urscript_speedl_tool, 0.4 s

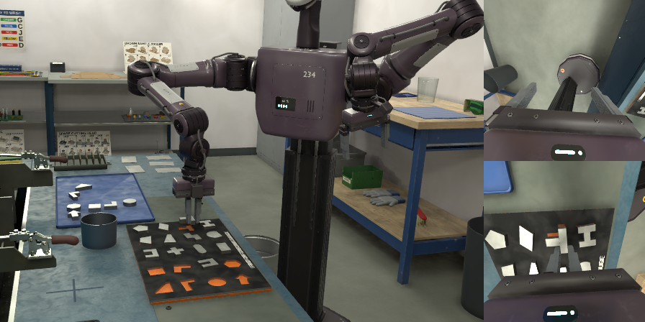R -115 575 1500, 0 100 0, 94 0 35, 13. L 350 341 1467, 17 96 21, -91 23 -34, 110. Base. Camera 621, 1 26 97, 100 -4 0

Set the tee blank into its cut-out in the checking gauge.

speedl(in_tool([-0.001, 0.001, 0.007, 0.00, 0.00, 0.00]), a=5) # right
rq_move(254) # right
speedl(in_tool([-0.001, 0.000, 0.000, 0.00, 0.00, 0.00]), a=5) # left
rq_move(0) # left
set_base([0.000, 0.000, 0.000])
